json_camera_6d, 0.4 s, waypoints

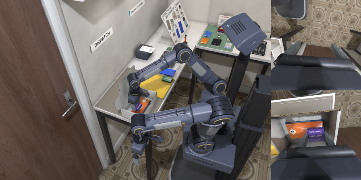R 7 102 1425, 8 71 70, -46 65 -61, 55. L 32 297 1045, 7 71 70, -39 66 -64, 110. Base. Camera 1137, -7 -71 -70
{"right": {"position": [0.007, 0.102, 1.425], "rotation": [0.885, 0.275, -0.377, -0.460, 0.646, -0.609], "gripper": 0.055}, "left": {"position": [0.032, 0.297, 1.045], "rotation": [0.917, 0.226, -0.329, -0.392, 0.663, -0.638], "gripper": 0.110}, "base": [0.000, 0.000, 0.000]}

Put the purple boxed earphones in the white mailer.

{"right": {"position": [0.010, 0.129, 1.450], "rotation": [0.886, 0.274, -0.375, -0.459, 0.641, -0.615], "gripper": 0.070}, "left": {"position": [0.032, 0.297, 1.045], "rotation": [0.917, 0.227, -0.328, -0.392, 0.662, -0.639], "gripper": 0.110}, "base": [0.000, 0.000, 0.001]}
